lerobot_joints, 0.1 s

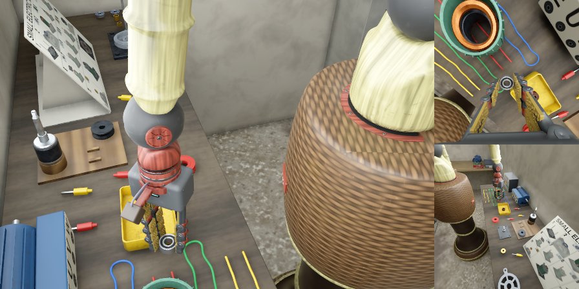R joints -19 21 40 110 1 8 127, 420 139 82, 2 1 -100, 95 -32 1, 33. Torso joints 353. Camera 309 561 699, 4 -74 -67, -100 -4 -1
{"j1.pos": -19.3, "j2.pos": 21.3, "j3.pos": 40.1, "j4.pos": 109.6, "j5.pos": 1.2, "j6.pos": 7.7, "j7.pos": 126.9, "grip.pos": 25, "t1.pos": 352.8}

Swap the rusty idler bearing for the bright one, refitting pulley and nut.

{"j1.pos": -14.8, "j2.pos": 17.0, "j3.pos": 37.7, "j4.pos": 112.4, "j5.pos": 1.3, "j6.pos": 12.1, "j7.pos": 127.9, "grip.pos": 18, "t1.pos": 352.8}
